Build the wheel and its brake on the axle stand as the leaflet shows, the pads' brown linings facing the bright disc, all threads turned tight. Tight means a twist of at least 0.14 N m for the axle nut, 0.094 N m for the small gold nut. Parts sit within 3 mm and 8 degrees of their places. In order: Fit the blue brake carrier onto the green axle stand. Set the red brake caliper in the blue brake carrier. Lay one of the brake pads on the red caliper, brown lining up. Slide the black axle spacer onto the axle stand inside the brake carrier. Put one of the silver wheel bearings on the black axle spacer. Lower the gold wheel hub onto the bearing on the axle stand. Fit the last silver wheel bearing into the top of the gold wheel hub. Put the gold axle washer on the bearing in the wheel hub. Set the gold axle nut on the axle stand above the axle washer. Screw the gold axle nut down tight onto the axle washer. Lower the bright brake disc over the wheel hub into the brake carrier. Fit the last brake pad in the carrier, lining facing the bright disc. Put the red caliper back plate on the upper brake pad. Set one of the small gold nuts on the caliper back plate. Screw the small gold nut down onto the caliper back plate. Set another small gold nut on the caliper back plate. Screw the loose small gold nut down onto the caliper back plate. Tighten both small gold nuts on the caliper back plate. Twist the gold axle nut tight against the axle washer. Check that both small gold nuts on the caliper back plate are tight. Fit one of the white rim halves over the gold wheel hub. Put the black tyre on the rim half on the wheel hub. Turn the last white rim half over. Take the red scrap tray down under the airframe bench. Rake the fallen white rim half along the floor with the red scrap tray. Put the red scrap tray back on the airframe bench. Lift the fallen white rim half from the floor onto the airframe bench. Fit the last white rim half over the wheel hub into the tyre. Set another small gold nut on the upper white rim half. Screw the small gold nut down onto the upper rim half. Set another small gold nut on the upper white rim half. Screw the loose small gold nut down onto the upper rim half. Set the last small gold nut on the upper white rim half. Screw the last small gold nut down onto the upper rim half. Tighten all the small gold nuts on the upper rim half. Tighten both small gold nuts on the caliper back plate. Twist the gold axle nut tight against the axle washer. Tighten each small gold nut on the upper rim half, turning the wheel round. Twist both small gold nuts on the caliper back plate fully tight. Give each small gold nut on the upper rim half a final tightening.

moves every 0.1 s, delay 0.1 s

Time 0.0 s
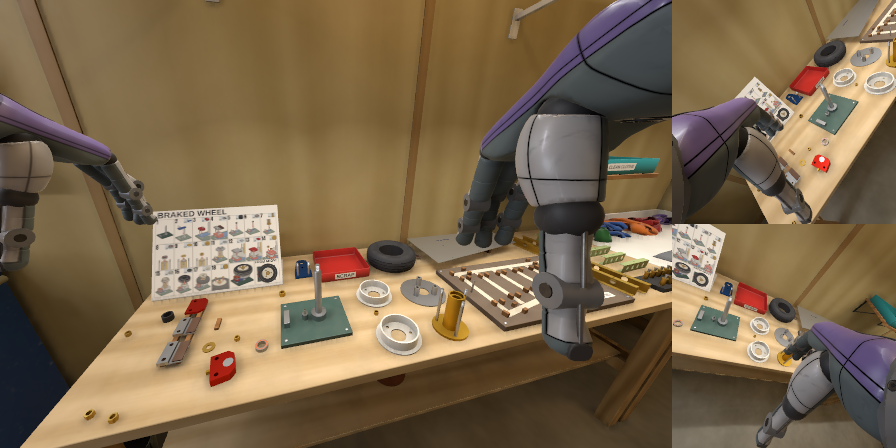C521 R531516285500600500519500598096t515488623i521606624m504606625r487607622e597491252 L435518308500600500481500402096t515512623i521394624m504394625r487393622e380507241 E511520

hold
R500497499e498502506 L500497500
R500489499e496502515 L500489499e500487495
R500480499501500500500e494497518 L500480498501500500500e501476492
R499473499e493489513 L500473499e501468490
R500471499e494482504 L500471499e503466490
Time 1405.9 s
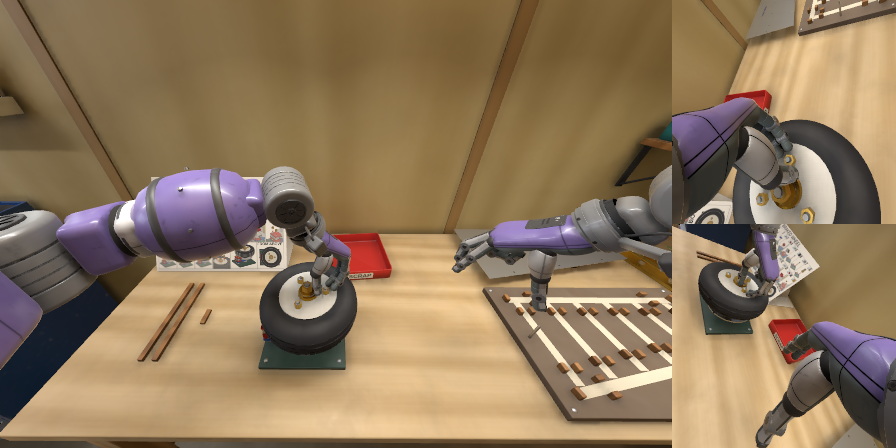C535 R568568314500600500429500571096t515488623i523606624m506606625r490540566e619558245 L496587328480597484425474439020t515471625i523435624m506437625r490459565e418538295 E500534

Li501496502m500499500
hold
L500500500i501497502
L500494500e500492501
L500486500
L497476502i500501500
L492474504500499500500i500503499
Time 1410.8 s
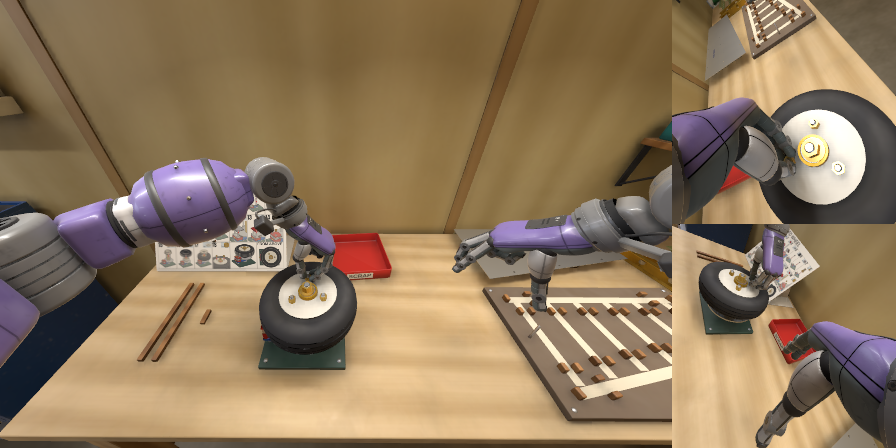C535 R568568314500600500429500571096t515488623i523606624m506606625r490540566e619558245 L488586337474597498404474490005t515464624i524445625m507444625r490458558e418539294 E500534

L511502495500536500500t500493498i499502499m500502499e520499509
L511502494500537500500m500501499r500500501
L510501492500537500500
L509501492500535500500
L507502491500534500500
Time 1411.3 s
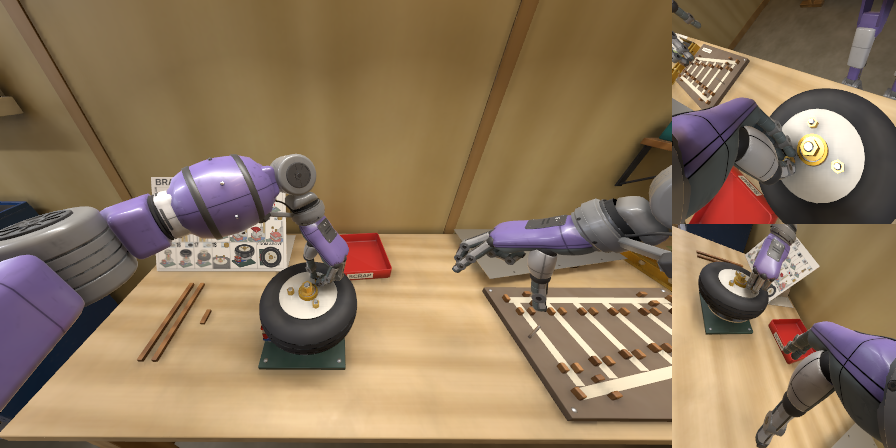C535 R568568314500600500429500571096t515488623i523606624m506606625r490540566e619558245 L493586334478597514416474548005t515464624i523445625m507443625r490459560e427539299 E500534

L506502491500533500500t500494498
L504501491499531501500e513497504
L503502491499529501500e512496504
L502502492500525500500
L501501493500522500500
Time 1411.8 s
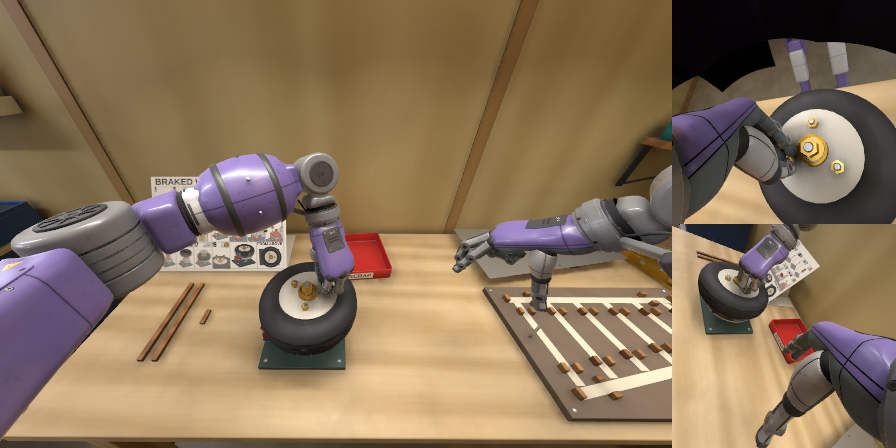C535 R568568314500600500429500571096t515488623i523606624m506606625r490540566e619558245 L495586330488597523455474585005t515463624i523445625m507443625r490458560e434538301 E500534

L500501494500518500500
L501502495499515500500
L501502496499510500500i500501500
L501501496500506500500t500492498
L501501497500503500500
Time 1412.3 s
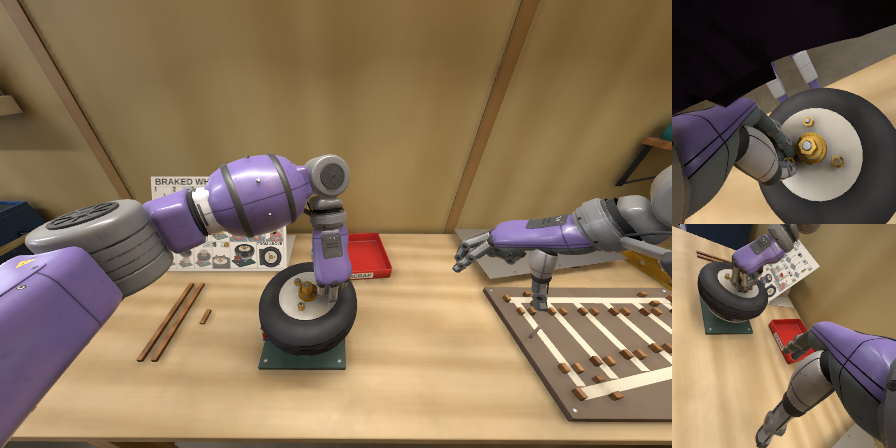C535 R568568314500600500429500571096t515488623i523606624m506606625r490540566e619558245 L496586328495597526481474595005t515465624i523446625m507444624r490458560e437538301 E500534

hold
L501502499
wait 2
Lt500496499
Lt500499500i500499500m500500501
Lt500501500m500499500
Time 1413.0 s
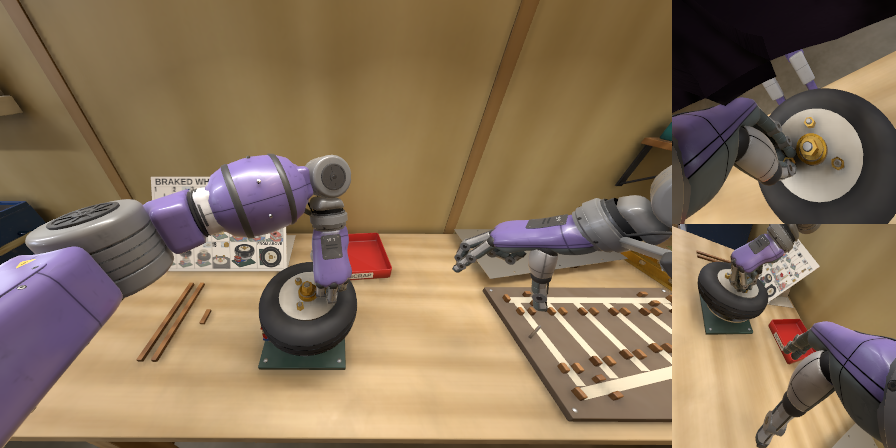C535 R568568314500600500429500571096t515488623i523606624m506606625r490540566e619558245 L496586328496596526484474595005t515465624i523446625m507444624r490458560e437538301 E500534

Lt500501500i500498500m500498500
Lt500502499i500497500m500497499
Lt500502500i500497500m500496500
Lt500504500i500493501m500495501r500501502
Lt500504500m500496501r500501504
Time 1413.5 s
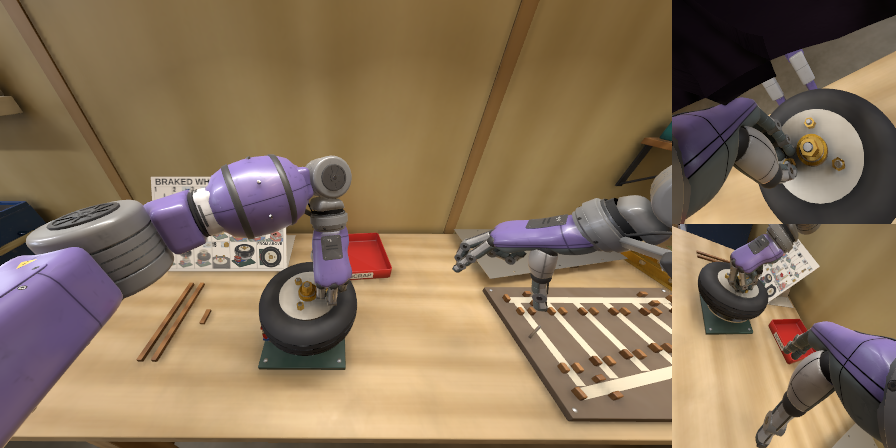C535 R568568314500600500429500571096t515488623i523606624m506606625r490540566e619558245 L496586327496597526484474595012t515469624i523443625m507441624r490458560e437538301 E500534

Lt500501500i501493501m500497501r500501504
Li501492501r500500503
Li501492501m500498501r500500502
Lm500497500
Li501493501r500500501
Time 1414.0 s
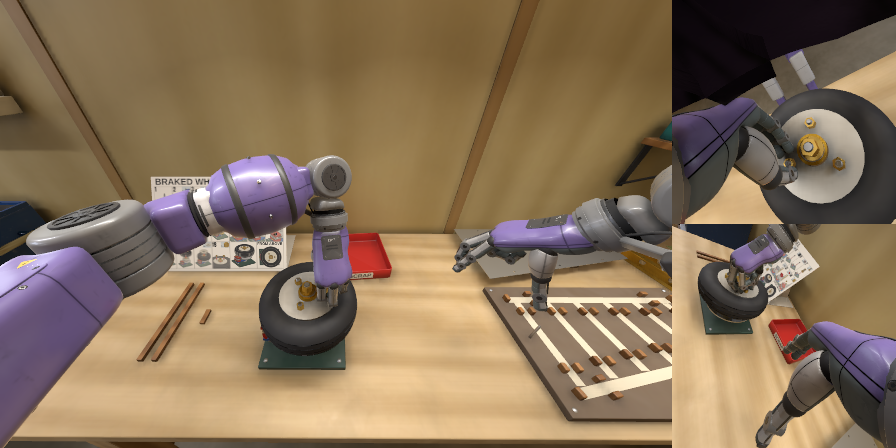C535 R568568314500600500429500571096t515488623i523606624m506606625r490540566e619558245 L496586327496597526484474595018t515471624i523438624m507437625r490460565e437538301 E500534

hold
Li501493502m500499501
L500499500500499500500
L500494500500496500500
L500492500500490500500
